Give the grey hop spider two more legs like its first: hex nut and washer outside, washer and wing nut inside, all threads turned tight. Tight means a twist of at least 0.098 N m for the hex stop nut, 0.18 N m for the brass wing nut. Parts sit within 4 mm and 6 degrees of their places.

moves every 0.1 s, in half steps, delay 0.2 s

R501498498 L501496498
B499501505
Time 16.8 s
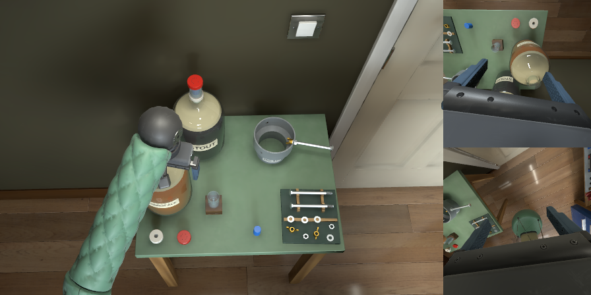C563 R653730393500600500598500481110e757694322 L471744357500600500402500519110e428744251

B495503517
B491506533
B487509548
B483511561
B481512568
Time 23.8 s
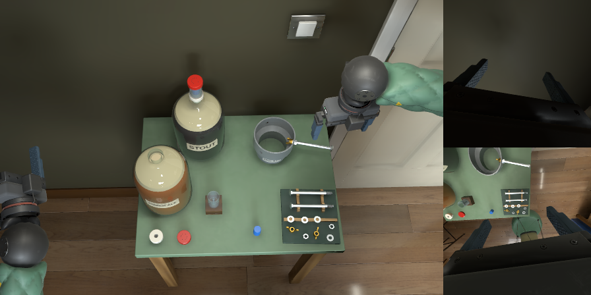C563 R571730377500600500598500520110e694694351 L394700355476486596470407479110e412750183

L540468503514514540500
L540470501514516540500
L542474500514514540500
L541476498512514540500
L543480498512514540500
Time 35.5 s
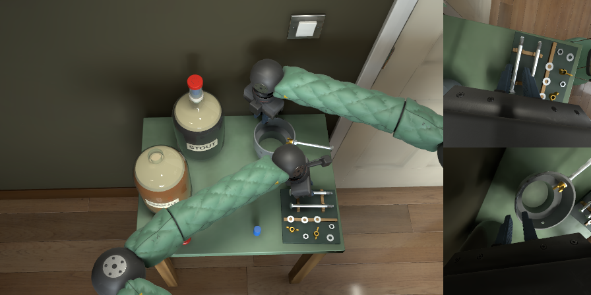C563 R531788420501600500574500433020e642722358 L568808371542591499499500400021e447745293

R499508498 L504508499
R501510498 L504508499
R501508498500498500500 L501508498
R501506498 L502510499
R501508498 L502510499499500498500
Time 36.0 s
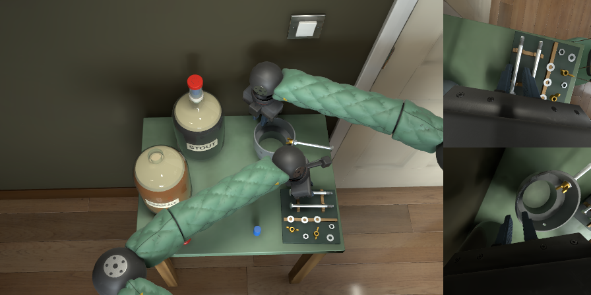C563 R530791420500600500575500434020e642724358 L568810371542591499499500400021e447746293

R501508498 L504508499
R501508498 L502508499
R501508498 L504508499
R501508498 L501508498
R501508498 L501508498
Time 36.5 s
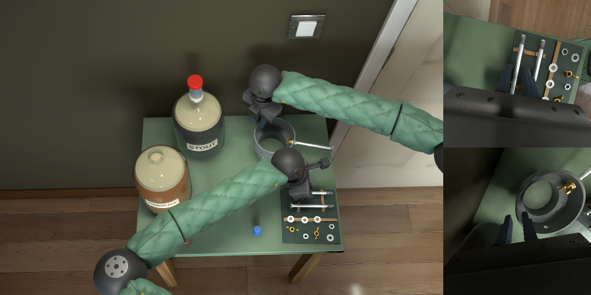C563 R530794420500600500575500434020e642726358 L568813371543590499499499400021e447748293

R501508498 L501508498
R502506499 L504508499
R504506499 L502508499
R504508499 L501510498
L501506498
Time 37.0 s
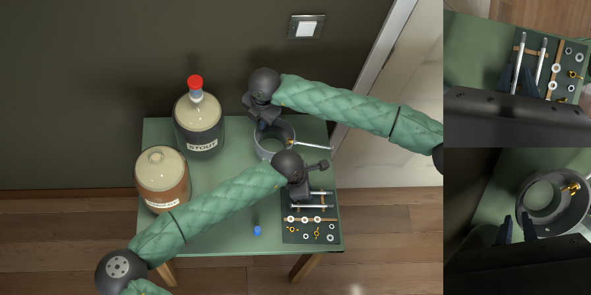C563 R530797420500600500575500434020e641727358 L569816371543590499499500400021e447750293

R501500498
R501498498501500502480 L502498499501500502478
hold
hold
hold
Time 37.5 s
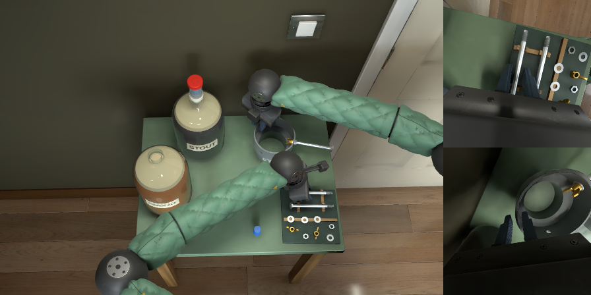C563 R530799420500600500575500434020e642728359 L568818371542591499499500400021e447750293

hold
R501496498500500500500
hold
hold
R503496489 L503488497
R504494478500498500500 L501476498
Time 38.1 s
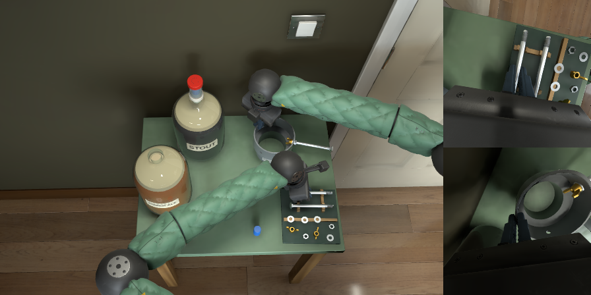C563 R530799420500600500576500435005e641728359 L568818371542591499499500400008e447750293

R504494463 L499456496501500498500
R502492451500498500500e504498501 L491444490502498493500e486486487
R501494441500496500500 L473440479502496485500
R503494439 L452444466503492476500
R503498447499496498500 L430452452504490465500
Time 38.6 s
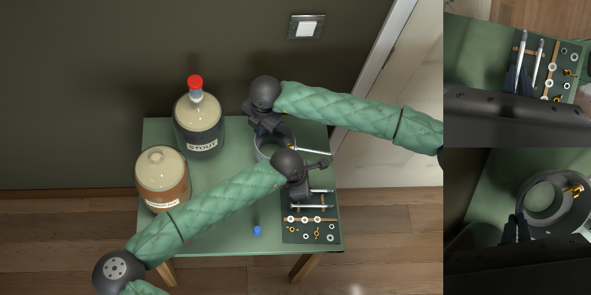C563 R530799413499600500576501435005e645727359 L568811370544590500499500400008e445747292

R501498462 L417458443505490459500
R502498479 L409462439504488455500
L412460440504488455500e435534357
L412460440505490455500e445528356
R504498499 L410460441505490455500e454520357
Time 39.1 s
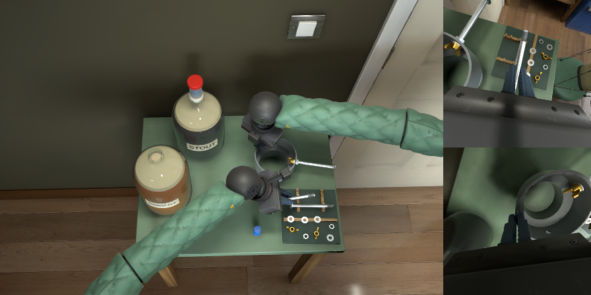C563 R530799402500600500578501438005e649725359 L549799358569572508509503400008e425753261

L415462444504490455500
L425464451501492462500
L448474465500496473500
R504498499500500500514 L469484478501498483500
L489492491
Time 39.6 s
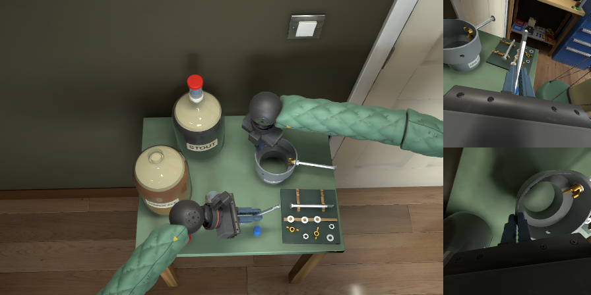C563 R530799402500600500578500438005e649725359 L526789344589541518519501402008e414756225

hold
hold
hold
hold
L501496498
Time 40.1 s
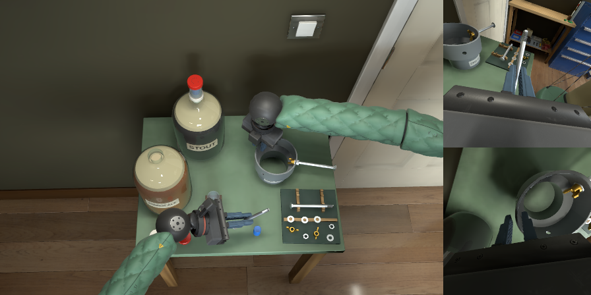C563 R530799402500600500578500438019e649725359 L522788341592534519520500402008e413756219

hold
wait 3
R502486499
R503474497
R504458493501496502500
R508448485500490500503
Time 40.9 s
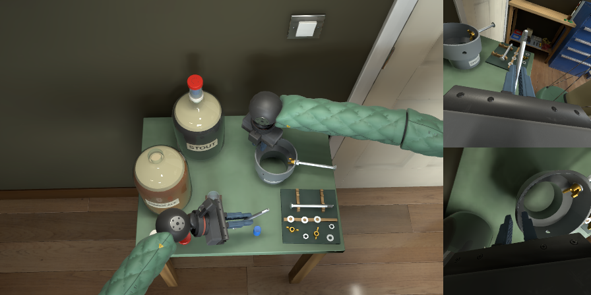C563 R530797402500600500578500438019e649725359 L522788341592534519520500402008e413756219

R520446467500476500500
R530454447500458500500
R543474425500442500500
R549486411500430500500
R553496405498426501500e551500502
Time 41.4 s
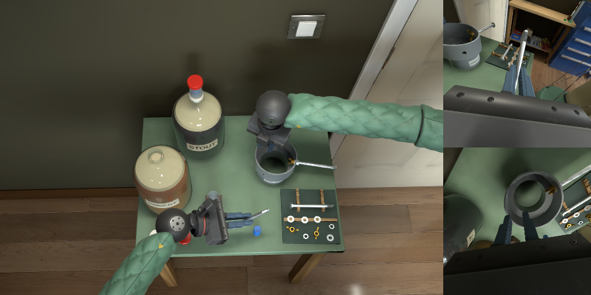C563 R534787394500600501590501457022e656719359 L522788341592534519520500402008e413756219

R553502403498424499500e548504500
R554512401499422498500e546516501
R552522401500424500500e546526501
R554532399498422501500e542526500
R553540403498424499500
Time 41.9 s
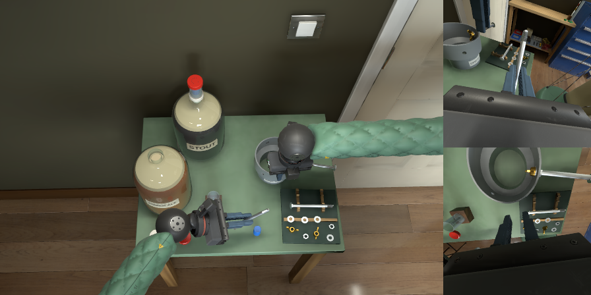C563 R547788369500600501597500523022e672718359 L522788341592534519520500402008e413756219

R551548404499424498500
R551554406499426498500
R545556418498438501500
R535558435498450501500
R520546463500470500500e501526502
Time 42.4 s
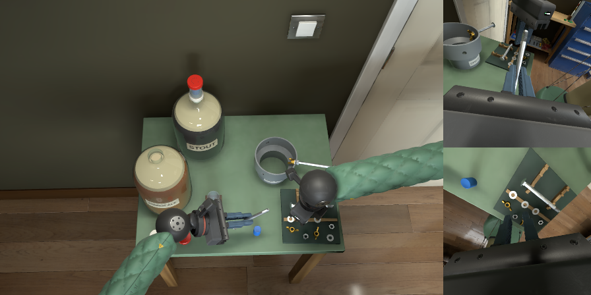C563 R560800344500600500561500579022e683724359 L522788341592534519520500402008e413756219

R509532483499486498500
R504516493
R503508497
hold
hold
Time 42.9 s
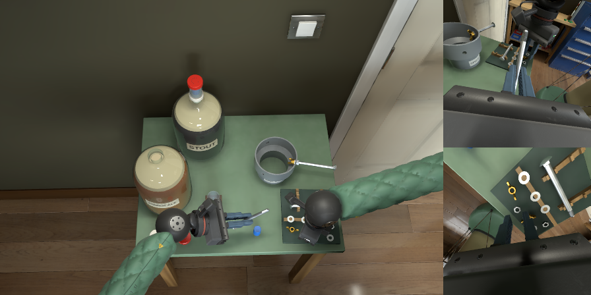C563 R564810337501600500545500589022e685730359 L522788341592534519520500402008e413755219

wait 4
R502498499
hold
hold
hold
R503508497501500502500
R503520497
R501532498
R501538498
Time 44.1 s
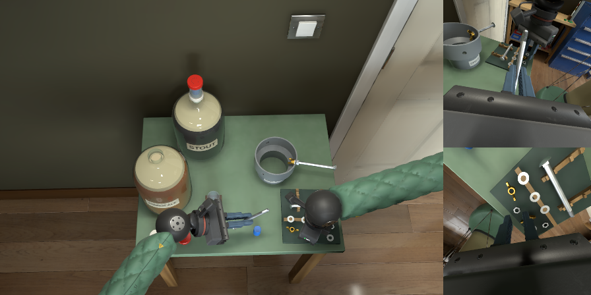C563 R564811337500600500545500589022e686730359 L522788341592534519520500402008e413755219

R501534498
R501522498
R502508499
hold
hold
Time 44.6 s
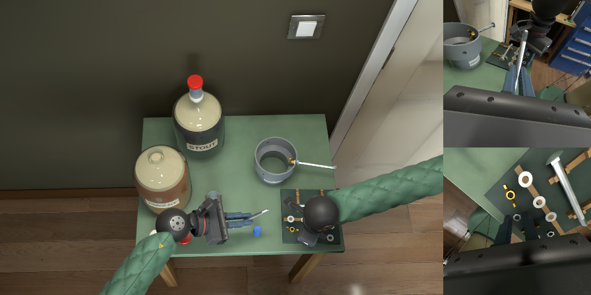C563 R564819337500600500545500589022e685736359 L522788341592534519520500402008e413755219

R501496498500500500478
hold
hold
hold
hold
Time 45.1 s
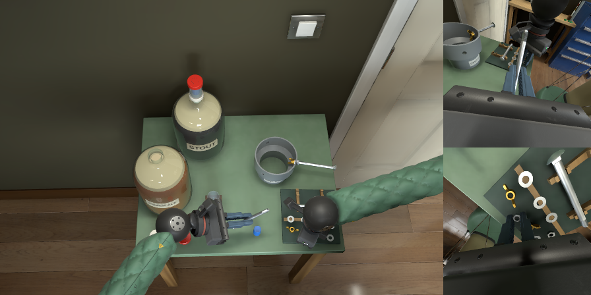C563 R564820337500600500545500589013e685736359 L522788341592534519520500402008e413755219

hold
R502488499
R502476499501500502500
R496448499500500506500
R488420501500498513500
R473390508497496524500e526470495
R460370512494492537500e537476491
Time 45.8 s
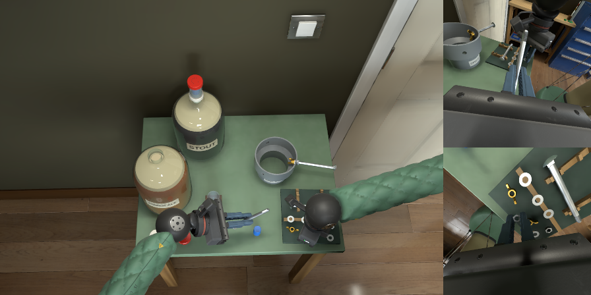C563 R563812337497600500545502589013e686734359 L522788341592534519520500402008e413755219

R450364515493490546500
R444370516492490552500
R442384517493490554500
R442406517493490554500e524546495
R442432517496492551500
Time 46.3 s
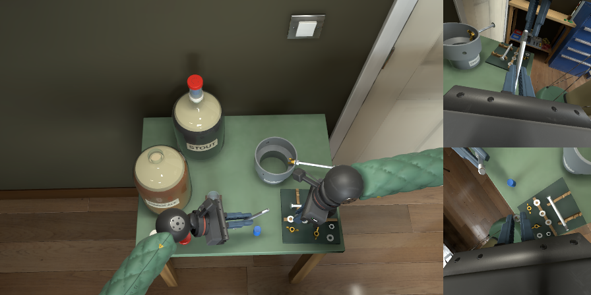C563 R551780341462592493534521592013e696729357 L522788341592534519520500402008e413756219

R446454514496494545500
R454482505499496532500
R462504499499498519500
R474512495
R484510496499500504500
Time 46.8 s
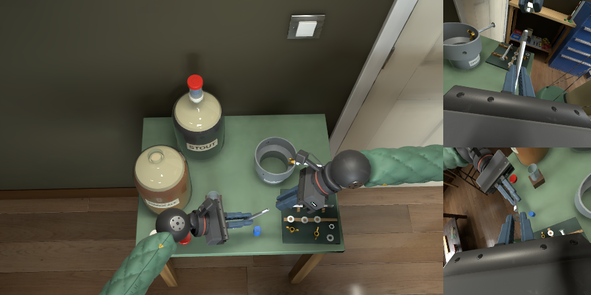C563 R537768345432573487518533592013e700740356 L522788341592534519520500402008e413756219

hold
hold
hold
hold
R501502496
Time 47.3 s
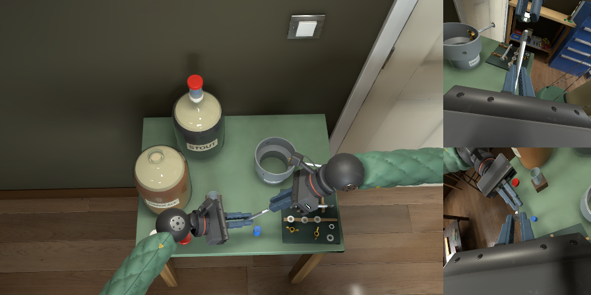C563 R534770344430571487517534592013e698744357 L522788341592534519520500402008e413756219

R502508493500498500500
R500512492
R498512492
R496508493
R496506495
R497502497
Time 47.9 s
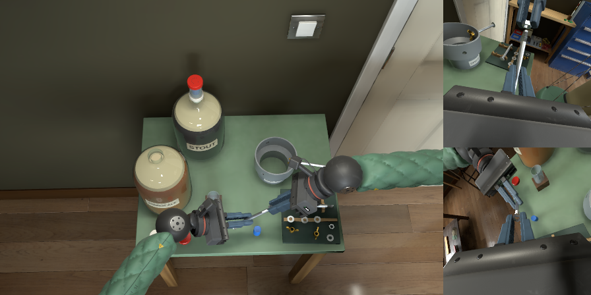C563 R534772343431571486516534592013e697745357 L522788341592534519520500402008e413756219

R499502498
hold
R501500498496504499500
R501498498476524495500
R501498498453548489500e492496502
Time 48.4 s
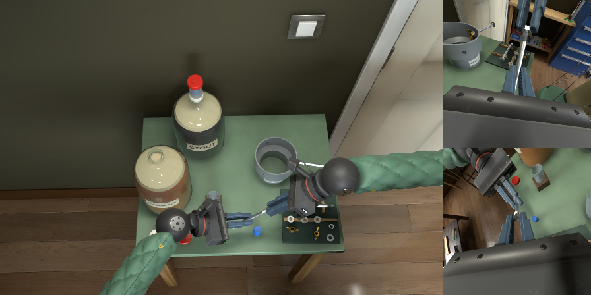C563 R533774343431571486516534592013e696746357 L522788341592535519520500402008e413756219

R501498498436566488500
R501498498427576486500
R501498498423580485500
R501498498420580484500e494500502
R501498498423578485500
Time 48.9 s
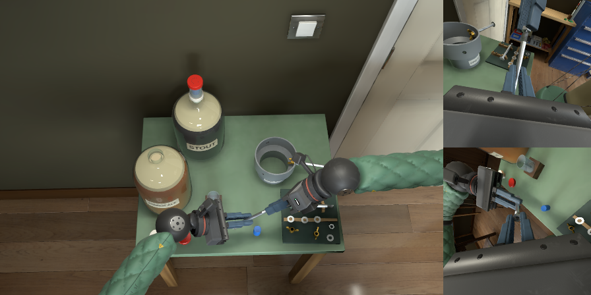C563 R533774343431571486554564554013e696745357 L522788341592535519520500402008e413756219

R501498498422580483500
R501498498423578485500
R501498498423580485500
R501498498420582484500e492496502
R501496498420580484500
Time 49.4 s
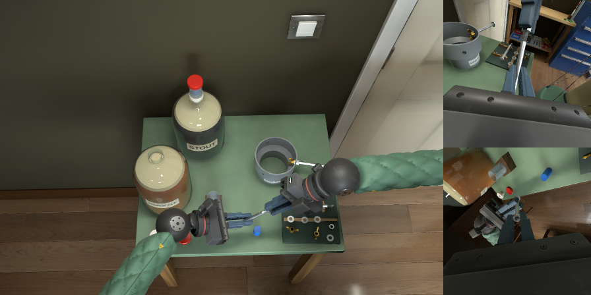C563 R532774343430571486569560458013e696744357 L522788341592535519520500402008e413756219

R501498498420580484500
R501498498421580486500
R501498498423580485500
R501498498423580485500e494500502
R501498498420582484500
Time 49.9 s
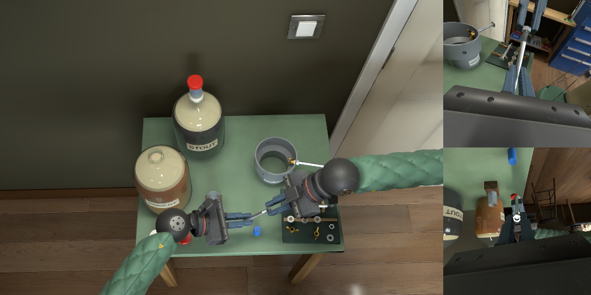C563 R532774343431571487517498402013e696743357 L522788341592535519520500402008e413756219

R501498498420582484500
R502498499421580486500e494500502
R502498499423578485500 L502496499
R504496499420582484500
R503496497423580485500
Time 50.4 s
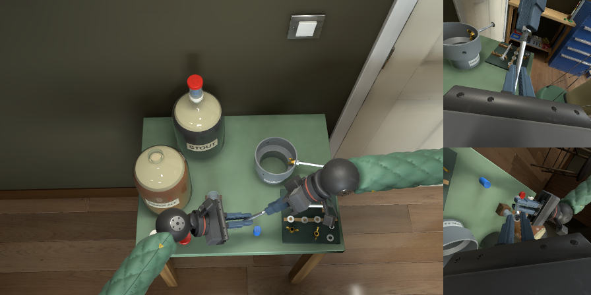C563 R532774343431571487449439439013e696741357 L522788341592535518520500402008e413756219

R503496497423580485500
R504496499421580486500
R504496499421580486500
R506496498423580485500e498496501
R506494498429574485500
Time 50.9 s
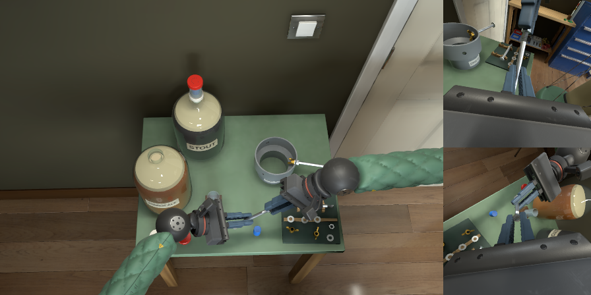C563 R532774343431571487429438535013e696740357 L522788341592534519520500402008e413756219

R506494498436564488500
R504496499458542492500
R504494499482518497500
hold
hold
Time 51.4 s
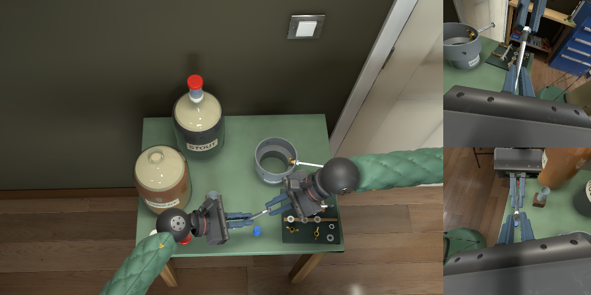C563 R533774343431571486465484592013e696738357 L522788341592534519520500402008e413756219

R503496497
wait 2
R502496499
R501496498500500500500
R503496497
hold
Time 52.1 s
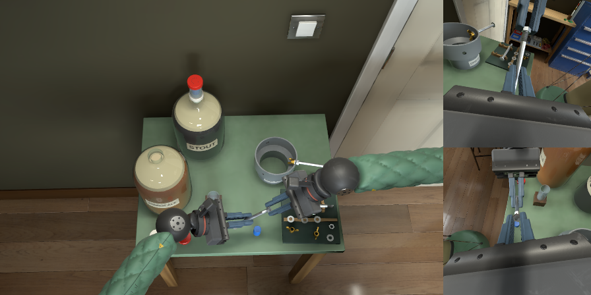C563 R532774343431571486467486593013e696738357 L522788341592534519520500402008e413756219

hold
R504496499524474505510
R504494499551448510509
R504494499567430514500
R503494497575422515500e496510501
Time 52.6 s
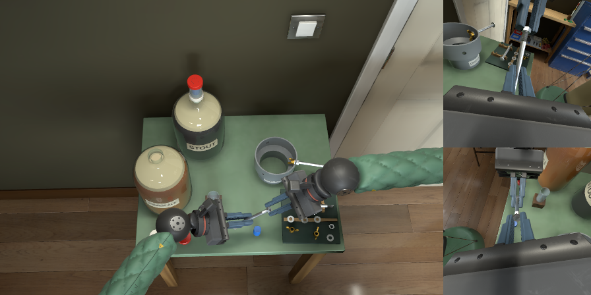C563 R533774343431571486457475587013e696739357 L522788341592534519520500402008e413756219

R501498498578420517500
R501498498578420517500
R501498498580420516500
R502496499580420516500e490510501
R501496498577420515500
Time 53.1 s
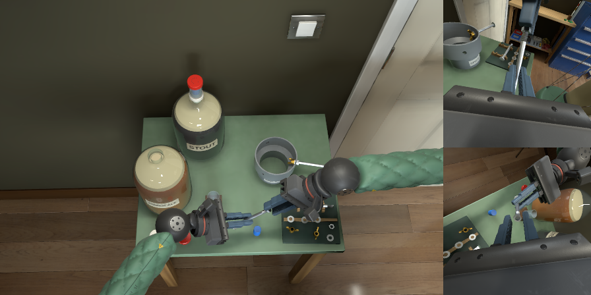C563 R533774343431571486428431508022e696741357 L522788341592534519520500402008e413756219

R501498498577420515500
R501498498580420516500
R502498499578422517500e498510501
R504498499578420517500
R501498498577420515500
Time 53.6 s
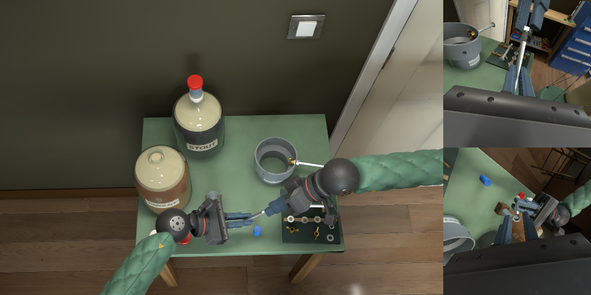C563 R532773343431571487465451420022e696742357 L522788341592534519520500402008e413756219

R501498498580420516500
R501496498580418516500
R504496499577420515500e496506501
R501496498580418516500
R501496498578420517500
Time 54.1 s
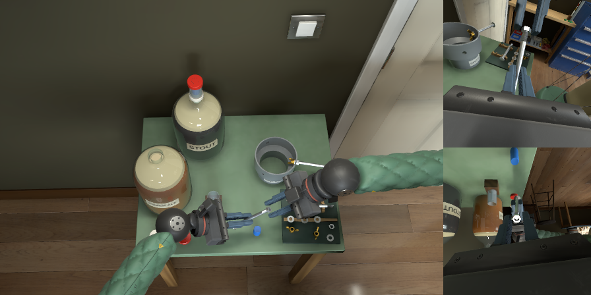C563 R532774343431571486535517408022e696744357 L522788341592534519520500402008e413756219

R501498498580418516500
R502498499577420515500e494506502
R501498498580420516500
R501496498578420517500
R501496498580420516500
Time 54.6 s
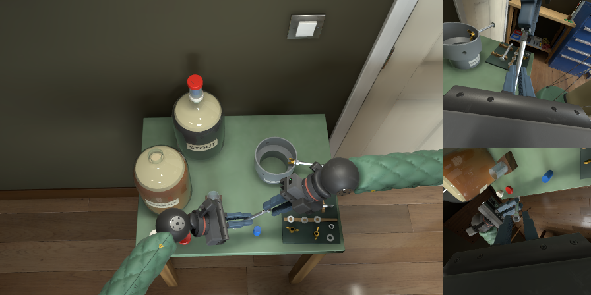C563 R532774343431571486572567483022e696745357 L522788341592534519520500402008e413756219

R502498499579420514500e494508502
R503498497577420515500
R501498498573426514500
R501498498562436513478e494504502
R501498498522476504500
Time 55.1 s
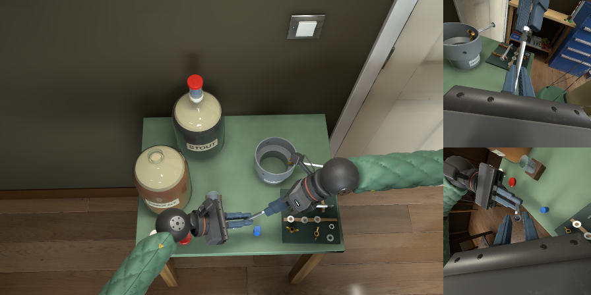C563 R532774343431571486540554574022e696746357 L522788341592534519520500402008e413756219

R504496499474526495500
R501496498442562488500
R501498498429574485500
R501496498423580485500
R504498499423580485500e498502501
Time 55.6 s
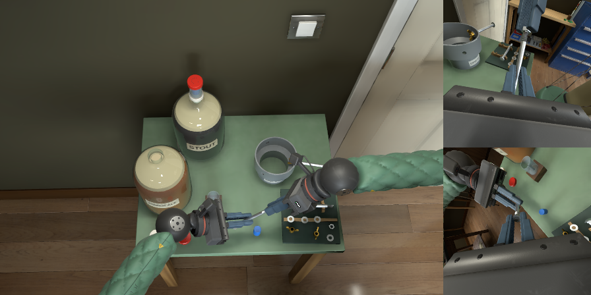C563 R532774343431571486548559565013e696745357 L522788341592534518520500402008e413756219

R503498497423580485500
R501496498421580486500
R501496498423578485500
R501496498423578485500e494498502
R501498498423578485500
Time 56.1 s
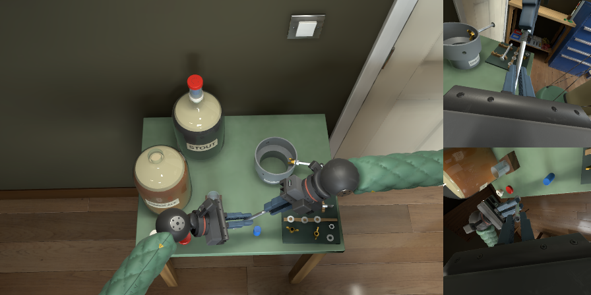C563 R532774343431571486571564470013e696745357 L522788341592534519520500402008e413756219

R503498497420582484500
R503498497418582484500
R503496497423580485500
R502496499423578485500e494498502
R501496498423580485500
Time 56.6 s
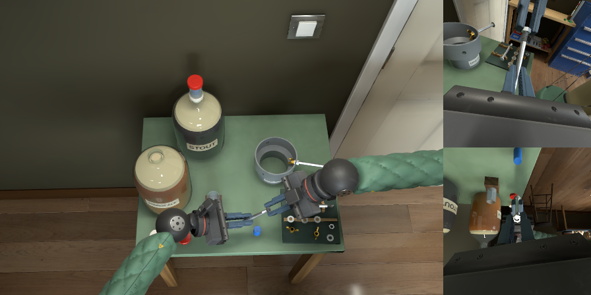C563 R532774343431571487527508404013e696744357 L522788341592534518520500402008e413756219

R501498498423578485500
R503498497421580486500
R503498497423580485500
R503498497423580485500e494496502
R501496498421580486500
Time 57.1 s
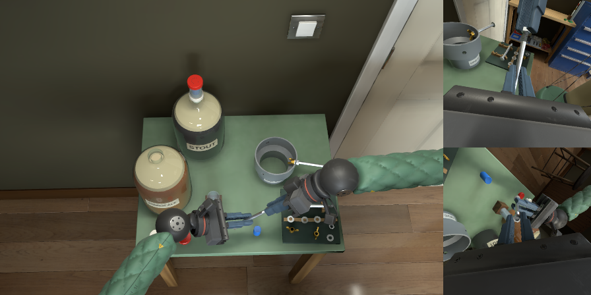C563 R532774343431571487457445429013e696743357 L522788341592534519520500402008e413756219

R501496498421580486500
R501496498420580484500
R503496497421580486500
R503498497421580486500e496498501
R503498497423578485500
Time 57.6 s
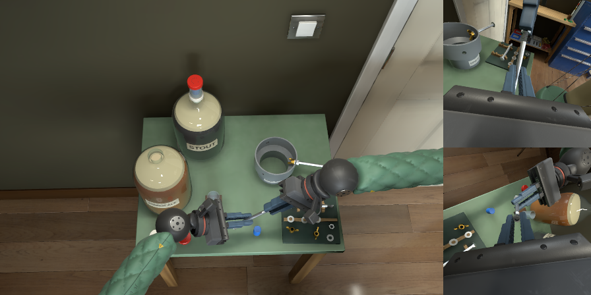C563 R532774343431572487428434522013e696741357 L522788341592534519520500402008e413756219

R501496498427574486500
R501496498433568486500
R501498498454548491500
R503498497476524497500
hold
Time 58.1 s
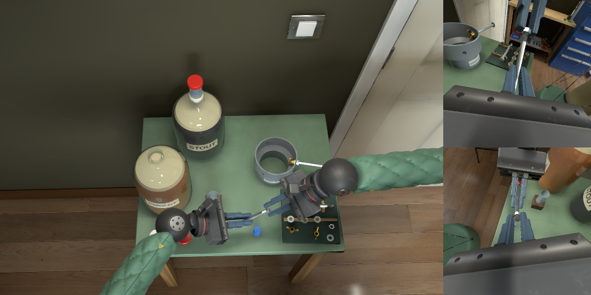C563 R532774343432572486462480590013e696740357 L522788341592534519520500402008e413756219

hold
R501496498504494501510
R501496498524474505509
R501496498547450511500
R504498499565432514500e492512500
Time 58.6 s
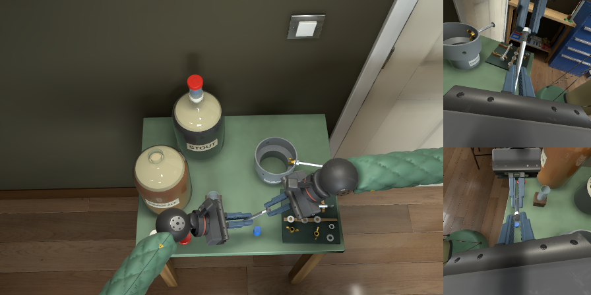C563 R532774343431571486464483592019e696740357 L522788341592534519520500402008e413756219

R504496499573426514500
R502496499578422517500
R501498498578420517500
R502496499580420516500e496506501
R502496499580420516500
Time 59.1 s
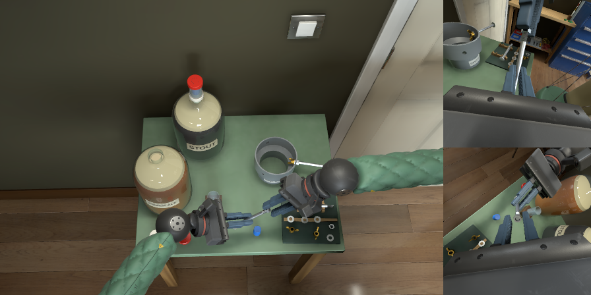C563 R532774343431571486429436529022e696741357 L522788341592534519520500402008e413756219

R501496498577420515500
R501496498577420515500
R502496499578420517500
R504498499578422517500e494510500
R504498499580420516500
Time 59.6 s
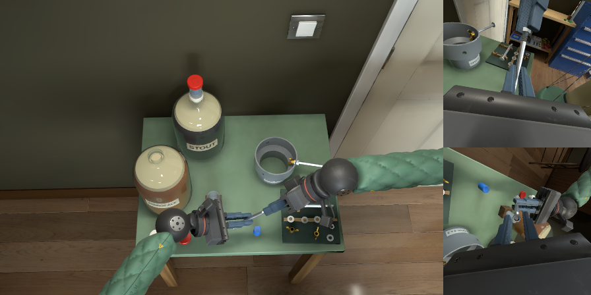C563 R532774343431571487452441434022e695742357 L522788341592534519520500402008e413756219

R503496497580418516500
R501498498577420515500
R502498499578420517500e496506501
R501496498578420517500
R503496497577420515500
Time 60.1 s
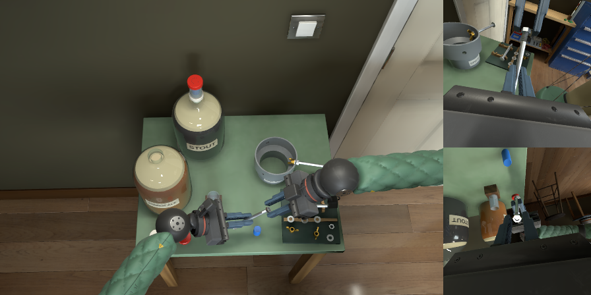C563 R532774343431571487522503402022e696744357 L522788341592534519520500402008e413756219

R503496497577420515500
R504498499580420516500
R502496499580420516500e496508501
R502496499580420516500
R501496498580418516500
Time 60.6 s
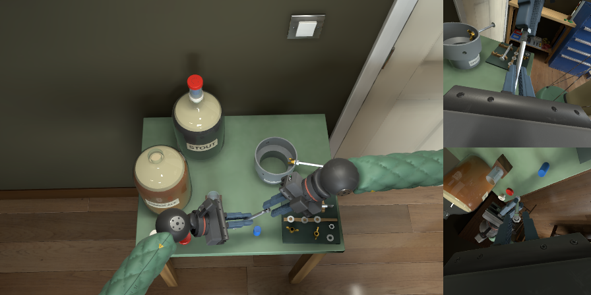C563 R532774343430571486570562463022e696745357 L522788341592534519520500402008e413756219

R503498497577420515500
R502498499577420515500e490508501
R502498499579420514500
R503496497573426514500
R503498497564434512478
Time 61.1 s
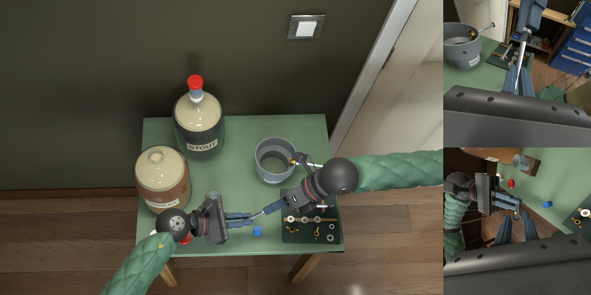C563 R532774343431571486552562559022e696746357 L522788341592534519520500402008e413756219

R502498499523476506500
R501498498476524497500e496504501
R501498498440560488500
R501496498427576486500
R501496498423580485500e496502501
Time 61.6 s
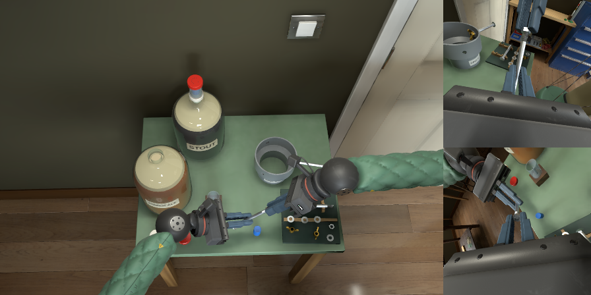C563 R532774343431571486536550579013e696746357 L522788341592534519520500402008e413756219

R502498499420580484500
R502498499423580485500
R502498499423580485500e496502501
R501496498423580485500
R502496499421582486500
